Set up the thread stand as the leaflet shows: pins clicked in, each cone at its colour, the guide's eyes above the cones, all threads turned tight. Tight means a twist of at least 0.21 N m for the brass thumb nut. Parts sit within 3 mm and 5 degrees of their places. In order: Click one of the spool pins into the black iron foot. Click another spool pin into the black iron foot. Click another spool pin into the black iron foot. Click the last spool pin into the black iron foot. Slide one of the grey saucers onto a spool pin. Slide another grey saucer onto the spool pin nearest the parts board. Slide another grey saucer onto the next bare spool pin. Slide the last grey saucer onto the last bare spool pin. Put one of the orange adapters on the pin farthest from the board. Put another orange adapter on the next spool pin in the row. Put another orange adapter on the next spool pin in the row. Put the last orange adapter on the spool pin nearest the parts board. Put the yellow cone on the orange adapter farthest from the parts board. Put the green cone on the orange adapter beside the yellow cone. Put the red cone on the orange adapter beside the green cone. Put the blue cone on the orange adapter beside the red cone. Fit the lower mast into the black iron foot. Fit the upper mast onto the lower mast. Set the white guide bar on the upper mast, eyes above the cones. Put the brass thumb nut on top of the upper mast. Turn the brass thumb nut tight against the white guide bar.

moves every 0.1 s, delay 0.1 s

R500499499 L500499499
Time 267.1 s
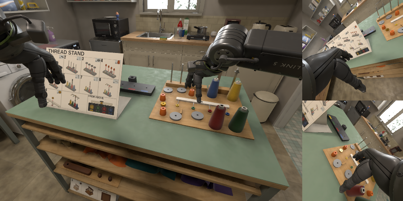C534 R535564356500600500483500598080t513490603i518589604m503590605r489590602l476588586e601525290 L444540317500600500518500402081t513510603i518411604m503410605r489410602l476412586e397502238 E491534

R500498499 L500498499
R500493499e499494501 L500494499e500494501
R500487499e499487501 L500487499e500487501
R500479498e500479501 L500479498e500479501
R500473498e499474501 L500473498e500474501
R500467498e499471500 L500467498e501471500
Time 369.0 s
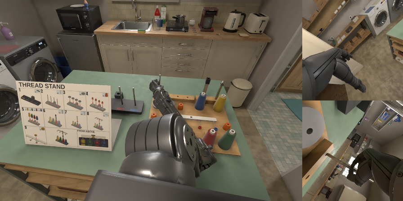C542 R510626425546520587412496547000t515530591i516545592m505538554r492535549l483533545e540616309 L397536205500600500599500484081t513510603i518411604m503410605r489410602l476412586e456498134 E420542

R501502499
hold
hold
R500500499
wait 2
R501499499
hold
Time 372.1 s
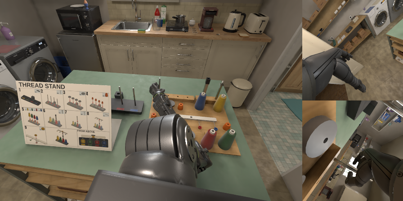C542 R510632426546520587412496547013t514520590i514557591m505536560r492534553l482533547e536619307 L397536205500600500599500484081t513510603i518411604m503410605r489410602l476412586e456498134 E420542

Rr500500502l500500502
R500499498
R500499497r500500501
R498498494r500499501
R496496491
R495492488499500501500
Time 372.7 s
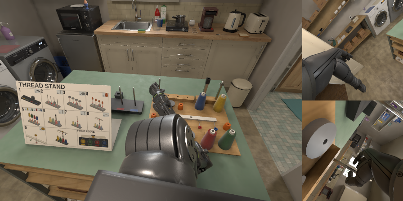C542 R509632424546520587412496547013t514521590i514558591m505536562r492534555l482533550e536619307 L397536205500600500599500484081t513510603i518411604m503410605r489410602l476412586e456498134 E420542

R494487486498500503500
R495481488495501506500
R497476491492502509500
R499471496489503512500
R500468499486504515500
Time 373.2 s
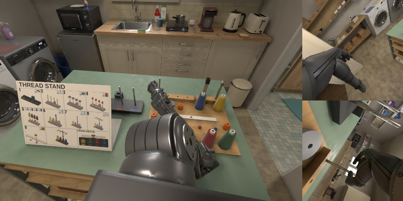C542 R507626420545529584413493549013t514521590i514558591m505536562r492534556l482533550e541617306 L397536205500600500599500484081t513510603i518411604m503410605r489410602l476412586e456498134 E420542

R501466501484504516500
R502464502483504517500
R504466503483504517500
R506469505483504517500
R510476508484504517500
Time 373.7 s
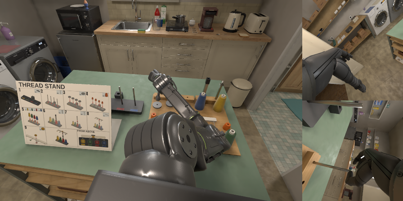C542 R508613421540558571419486557013t514521590i514558591m505536562r492534556l482533550e549606315 L397536205500600500599500484081t513510603i518411604m503410605r489410602l476412586e456498134 E420542

R514483512484504517500
R517492515484505517500
R517501515484505517500
R515510513484505517500
R511518509484504517500
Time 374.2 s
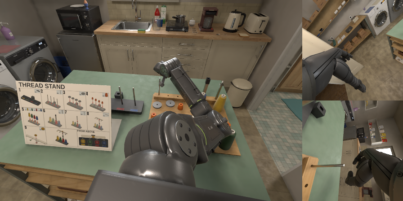C542 R513609426527581552427482566013t514521590i514558591m505536562r492534556l482533550e550598324 L397536205500600500599500484081t513510603i518411604m503410605r489410602l476412586e456498134 E420542

R508524506484504517500
R506528503484504517500
R505528502484504516500
R504526502486504515500
R503520501489503512500
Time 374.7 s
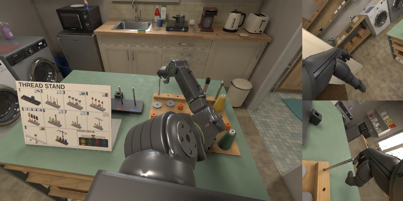C542 R515621428507595529435482574013t514521590i514558591m505536562r492534556l482533550e547597328 L397536205500600500599500484081t513510603i518411604m503410605r489410602l476412586e456498134 E420542

R502515500492503509500
R501508499495502505500
R501503499
hold
hold
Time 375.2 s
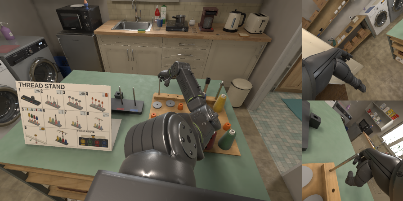C542 R516626428498598520440483578013t514521590i514558591m505536562r492534556l482533550e544597330 L397536204500600500599500484081t513510603i518411604m503410605r489410602l476412586e456498134 E420542

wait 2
Rt500499501i500501502m500500501
Rt501494507i500507509m499501510
Rt500483513i501519513m499512529
Rt501476513i503525511m499537540
Rt500474506i504522503m501549531
Rt498484500i502511499m501537513
Rt498492498i503504499m501521501
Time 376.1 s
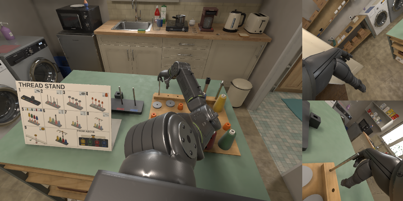C542 R516626428498598520440483578066t515497605i517585605m504567604r492534556l482533550e544597330 L397536205500600500599500484081t513510603i518411604m503410605r489410602l476412586e456498134 E420542

Rm500509500
hold
Rm500502500
hold
Rt500509502i500496501m500496500
R500499499t500514501i500491501m500491500
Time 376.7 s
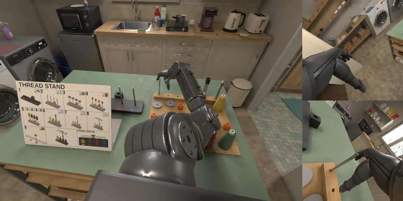C542 R516626428498598520440483578080t513489603i520589604m505589605r492534556l482533550e544597330 L397536205500600500599500484081t513510603i518411604m503410605r489410602l476412586e456498134 E420542

R499500499t500516501i500488501m500488500
R498500498t500511500i500488500m500488500
R497500497t500511500i500489500m500488500
R497500496t500513500i500490500m500488500
R497500496t500514500i500489500m500488500
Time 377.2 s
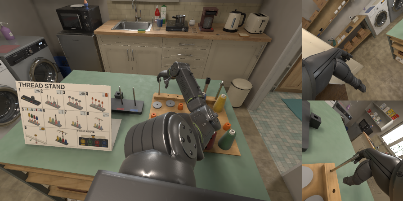C542 R515626427499598520440483578049t513510605i520571606m505572605r492534556l482533550e544597330 L397536205500600500599500484081t513510603i518411604m503410605r489410602l476412586e456498134 E420542

R497501497i500489500m500488500
R497501497t500503500i500495500m500495500
R497501497t500502500i500494500m500495500
R497500496t500503499i500497499m500498499
R496500496t499500500i500498500m500499500
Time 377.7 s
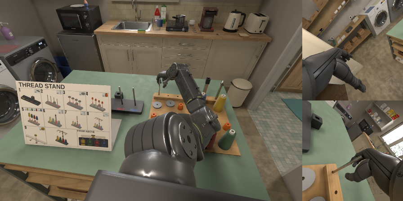C542 R513627427499598520440483578025t513521605i520559606m505559605r492534556l482533550e544598329 L397536205500600500599500484081t513510603i518411604m503410605r489410602l476412586e456498134 E420542

R496500496t500501500i500498500m500499500
R496500496t500505499i500496500m500497500r500500498l500500499
R497500496t500500499i500499500m501500500r499500500l500500501
R497501497t500499500m500499500
R497501497r500500501l500500501
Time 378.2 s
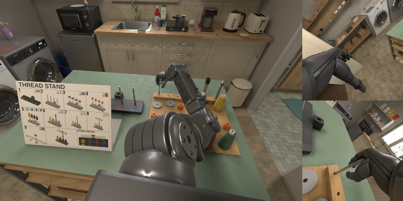C542 R512627425499598520440483578020t513524604i520555605m505557605r492533555l482533550e544599329 L397536205500600500599500484081t513510603i518411604m503410605r489410602l476412586e456498134 E420542

R496500497
R497501496
R497502496
R498504497
R499505498
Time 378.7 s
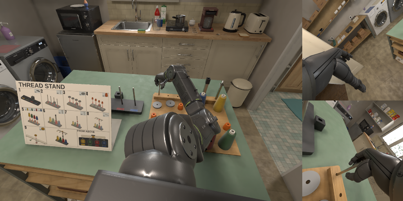C542 R510629424499598520440483578022t513522604i520557606m505557605r492534556l482533550e544600328 L397536205500600500599500484081t513510603i518411604m503410605r489410602l476412586e456498134 E420542

hold
R501502499
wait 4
R500500499
hold
hold
Rt500501500i500498500m500499500
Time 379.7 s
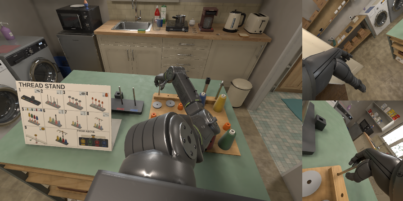C542 R510630424498598520440483578022t513522604i520556606m505557605r492534556l482533550e544600328 L397536205500600500599500484081t513510603i518411604m503410605r489410602l476412586e456498134 E420542

Rt500505500i500494500m500495500
hold
Rt500504500i500494500m500495500
Rt500504500i500494500m500495500
Rt500504500i500494500m500495500
Rt500504500i500494500m500495500
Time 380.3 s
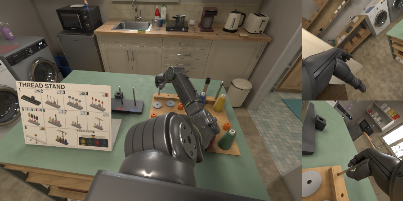C542 R510630424498598520440483578008t513528604i520548606m505549605r492534556l482533550e544600328 L397536205500600500599500484081t513510603i518411604m503410605r489410602l476412586e456498134 E420542

Rt500504500i500495499m500495500
Rt500504500i500496499m500495500
Rt500501499m500499499
Rt500505498i499496499m500498498r500500499l500500499
Rt501510496i498494498m500496497r500500497l501500498
Rt501509497m500496498
R501500499l501500498
Rr500500498l501500498
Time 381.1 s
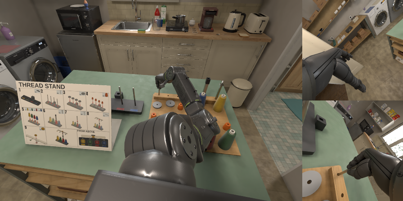C542 R510630424498598520440483578000t513532604i520542606m505544605r492533553l483533548e544600328 L397536205500600500599500484081t513510603i518411604m503410605r489410602l476412586e456498134 E420542

Rr500500498
Rr500500498l500500498
Rt501510497i498494498r500500498l500500498
Rm500496498r500500498
Ri498494497l501499500
hold
Ri499496498
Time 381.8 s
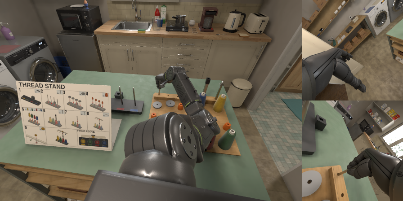C542 R510630424498598520440483578000t513532604i520542606m505545605r492533550l483532546e544600328 L397536205500600500599500484081t513510603i518411604m503410605r489410602l476412586e456498134 E420542

hold
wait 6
R500497499
R500494499
R500487499
R500480499
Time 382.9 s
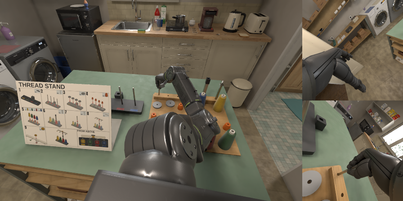C542 R510629424499598519440484578000t513532604i520543605m506545605r492533550l483532546e544600328 L397536205500600500599500484081t513510603i518411604m503410605r489410602l476412586e456498134 E420542

R499473499500499500500
R496469498500498500500
R487467496500496500500
R477467493500493500500
R463470490500489500500
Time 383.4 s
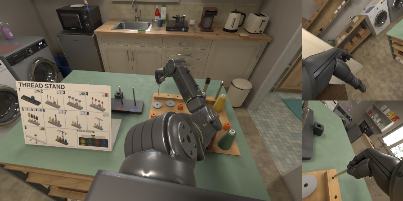C542 R509619424498598519438484577000t513533604i520543605m506545605r492533550l483532546e545597330 L397536205500600500599500484081t513510603i518411604m503410605r489410602l476412586e456498134 E420542

R452475487501486500500
R443484485500484500500
R438491484500484501500
R435496484500483501500
R434498484500483501500
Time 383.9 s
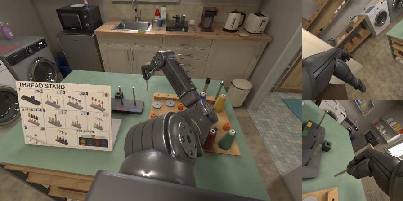C542 R488610419495598519425484564000t513533604i520543605m506545605r492533550l483532546e541594335 L397536205500600500599500484081t513510603i518411604m503410605r489410602l476412586e456498134 E420542

R433498483500483500500
R434499483500484500500
R435500483500484501500
R437503484500483501500
R440511484500483501500
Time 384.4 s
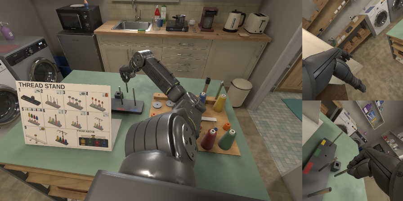C542 R460610412491598517412484544000t513533604i520543605m506545605r492533550l483532546e532591342 L397536204500600500599500484081t513510603i518411604m503410605r489410602l476412586e456498134 E420542

R446519486500484501500
R456527489500486501500
R467529491500488501500
R479525494501492501500
R489518496501495501500
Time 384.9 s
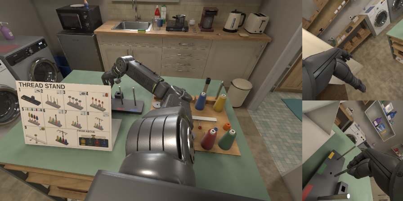C542 R439619406487598514404484523000t513533604i520543605m506545605r492533550l483532546e521589347 L397536204500600500599500484081t513510603i518411604m503410605r489410602l476412586e457498134 E420542

hold
R499503498
hold
hold
hold
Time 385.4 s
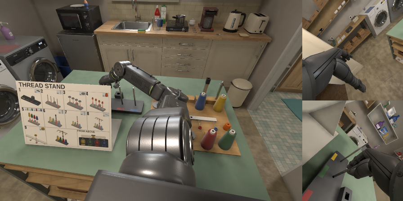C542 R435624405486598514403483519000t513533604i520543605m506545605r492533550l483532546e519590347 L397536204500600500599500484081t513510603i518411604m503410605r489410602l476412586e456498134 E420542

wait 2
R501500499
R502501498
R502504498
R502505498
R501506498
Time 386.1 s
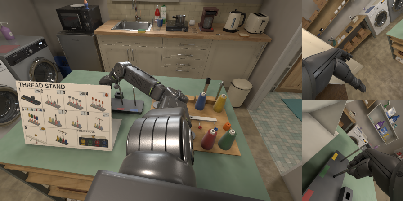C542 R436625405486598514403483519000t513533604i520543605m506545605r492533550l483532546e519591347 L397536204500600500599500484081t513510603i518411604m503410605r489410602l476412586e456498134 E420542

R501505498
R501504499
R501502499
hold
hold
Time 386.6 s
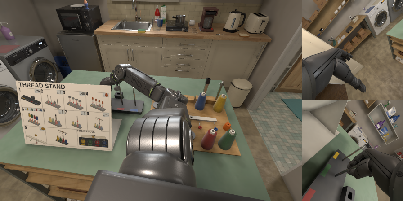C542 R436627405486598515403483519000t513533604i520543605m506545605r492533550l483532546e519592346 L397536204500600500599500484081t513510603i518411604m503410605r489410602l476412586e456498134 E420542

hold
R501502499
R501505499
R501510499
R500513499500500499500
R500513499
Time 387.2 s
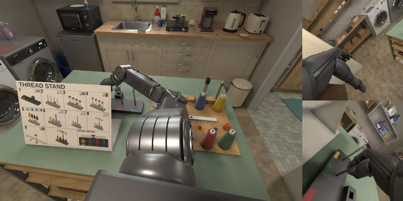C542 R436628406486598515403483519000t513533604i520543605m506545605r492533550l483532546e518592346 L397536205500600500599500484081t513510603i518411604m503410605r489410602l476412586e456498134 E420542

R501512499
hold
R501509500
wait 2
R501506500
R501504500
R501501499
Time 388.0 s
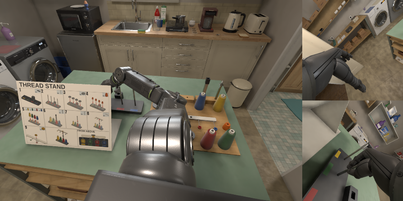C542 R435630406486598515403484519000t513533604i520543605m506545605r492533550l483532546e517593347 L397536205500600500599500484081t513510603i518411604m503410605r489410602l476412586e456498135 E420542

R501499499
R501497499
R501496499
hold
hold
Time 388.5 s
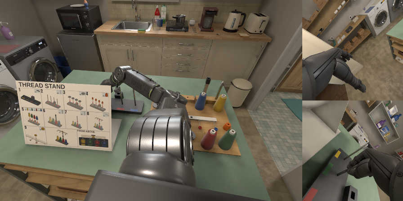C542 R436630405487598514403484519000t513533604i520543605m506545605r492533550l483532546e518592346 L397536205500600500599500484081t513510603i518411604m503410605r489410602l476412586e456498134 E420542

hold
Rt500505499i499498499m500498499
Rt500499500i500501500m500499500
R501498498m500501500
Rt500498500i500501500m500501500
Rt500498500i500502500m500502499
Rt500497500i500503500m500502499
R501499499t500492500i500512500m500509499r500500502l500500501
Rt500486500i500516500m500516499
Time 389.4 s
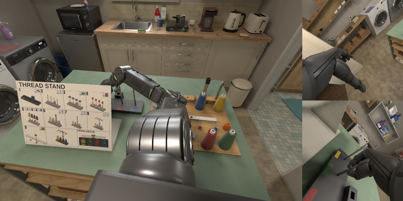C542 R436629405487598515403484519006t513529604i520547606m506549605r492533550l483532546e518592346 L397536204500600500599500484081t513510603i518411604m503410605r489410602l476412586e456498134 E420542

Rt500482500i500518500m500518500r500501504l499501503
Rt500481500i500518499m500517500
Rt500481500i500518500m500516501r499501503l500500502
Ri500514500m500512500r499500502l500500501
Rt500493500l500500501
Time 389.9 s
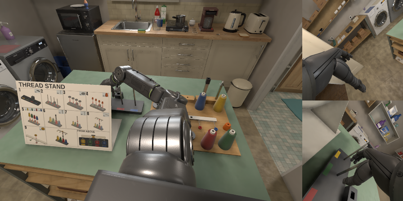C542 R436629405487598514403484519059t513503605i520575606m506575605r492534554l482532549e518592346 L397536204500600500599500484081t513510603i518411604m503410605r489410602l476412586e456498134 E420542

Rr500500501
hold
R501500499
R501498499
R501495499e502495502
R501486499
R501475499
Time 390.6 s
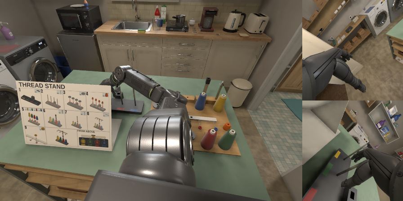C542 R436629405487598514403484519068t513499605i520580606m506579605r492534556l482533550e518592346 L397536205500600500599500484081t513510603i518411604m503410605r489410602l476412586e456498134 E420542

R503465497
R507459494499500501500
R516462487497501501500
R527470480495503501500
R539481473493504501500
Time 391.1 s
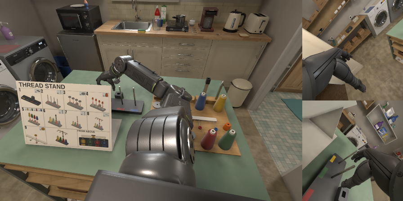C542 R439615403486598513403484520068t513499605i520580606m506579605r492534556l482533550e522588347 L397536204500600500599500484081t513510603i518411604m503410605r489410602l476412586e457498134 E420542

R549490467492506501500
R555496463490506501500e546512470
R558499461490506501500e553503467
R559500460489506500500e554496465
R559500460489506500500e548500461
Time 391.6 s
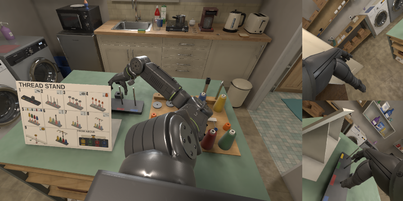C542 R459612389485599503406484530068t513499605i520580606m506579605r492534556l482533550e538594337 L397536205500600500599500484081t513510603i518411604m503410605r489410602l476412586e456498134 E420542

R558500460489506501500e542505456
R558500460489506501500e542500453
R558501460489506501500e542494451
R557503461489506501500e538493449
R555510462489506501500
